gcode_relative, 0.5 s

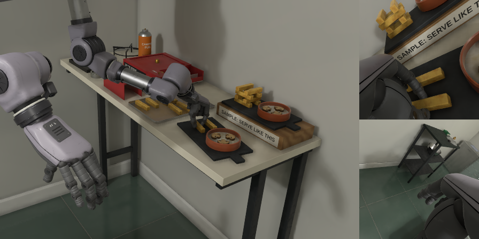R 491 -382 219, 0 0 -100, 100 0 0, 96, tips 15 -12 123, 26 105 124, 5 106 125, -16 106 122, -40 102 103. L 473 334 27, 0 0 -100, -39 -92 0, 3, tips 14 -34 124, 22 -60 125, 5 -44 67, -12 -41 60, -27 -38 54. Base. Camera 884 -860 652, -34 83 -44, 92 40 5

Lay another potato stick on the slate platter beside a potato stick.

T2 G91 G1 X-0.9 Y0.2 Z-0.7 A0.0 B0.0 C0.0 S4.0
T2 M100 (thumb) -0.2 5.7 1.2
T2 M100 (index) 0.0 -5.5 1.0
T2 M100 (ring) -0.1 -1.5 -1.4
T2 M100 (little) -0.2 -0.9 -0.9
